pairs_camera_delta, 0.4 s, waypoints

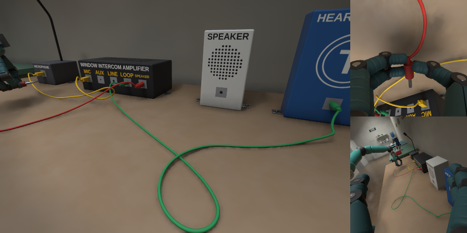R 346 -231 88, -83 -16 54, 55 -5 83, 126, tips 0 -75 146, 12 74 147, -12 74 147. L -442 -79 478, 19 84 50, -47 -37 80, 6, tips 0 12 128, 12 -9 129, -12 -11 131. Base. Head 23 24. Camera 168, 0 -91 -41

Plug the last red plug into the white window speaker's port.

R: position x=+0 y=+0 z=+0 | L: position x=+85 y=-4 z=-31 rotation rx=+7.1 ry=-0.1 rz=-14.0 grip=-6 thumb thumb_x=+0 thumb_y=-21 thumb_z=-16 index index_x=+0 index_y=+17 index_z=-11 middle middle_x=+0 middle_y=+21 middle_z=-13 | base forward=+0 left=+0 turn_left=+0.0
